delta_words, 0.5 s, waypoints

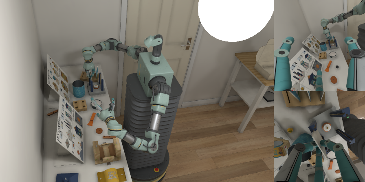R -288 1324 1706, 5 100 1, 78 -4 -62, 1, tips 0 -8 146, 9 5 147, -7 2 146. L -130 1123 1152, -42 7 90, 88 -22 43, 142, tips 0 82 147, 71 -41 147, -71 -41 147. Base. Camera 1491, 6 65 76, 100 -9 0

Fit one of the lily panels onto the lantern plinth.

R down 42 away 1 tipaway 0 close 1t500505498i492496496m506499497 L right 0 B500500500
